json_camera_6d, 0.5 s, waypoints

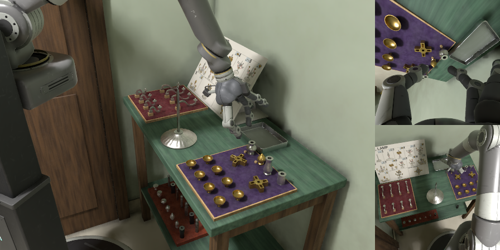R 184 3 1123, 37 85 37, 57 -52 64, 49, tips 0 -37 176, 30 124 157, 0 35 178, -30 124 157. Base. Camera 712, -1 -86 -51
{"arm": {"position": [0.184, 0.003, 1.123], "rotation": [-0.735, 0.027, 0.677, 0.569, -0.520, 0.637], "gripper": 0.049, "thumb": [0.000, -0.037, 0.176], "index": [0.030, 0.124, 0.157], "middle": [0.000, 0.035, 0.178], "ring": [-0.030, 0.124, 0.157]}, "base": [0.000, 0.000, 0.000]}

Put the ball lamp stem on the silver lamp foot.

{"arm": {"position": [0.194, 0.027, 1.154], "rotation": [-0.817, 0.477, 0.324, 0.041, -0.513, 0.857], "gripper": 0.050, "thumb": [0.000, -0.038, 0.176], "index": [0.030, 0.125, 0.157], "middle": [0.000, 0.036, 0.178], "ring": [-0.030, 0.125, 0.157]}, "base": [0.000, 0.000, 0.000]}
